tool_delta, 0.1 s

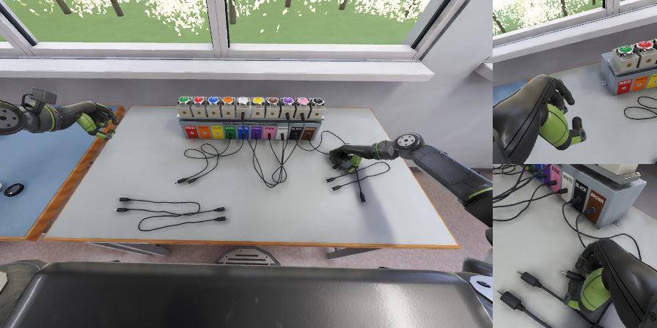R 361 553 364, -36 90 -23, -51 2 86, 13, tips 17 27 106, 17 67 108, 6 43 74, -10 40 66, -22 39 60. L -408 366 382, 40 90 14, 16 8 -98, 12, tips 17 -27 106, 17 -66 108, 6 -43 74, -10 -40 66, -22 -39 59. Base. Head 1 56. Camera 557, 0 83 56, 100 0 0

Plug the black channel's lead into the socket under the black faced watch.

R498500505500500500501t500499500i500500500m500500500r500500500l500500500 L500500500500500500501t499500500i500501500m500500500r500500500l500500500 B500500500
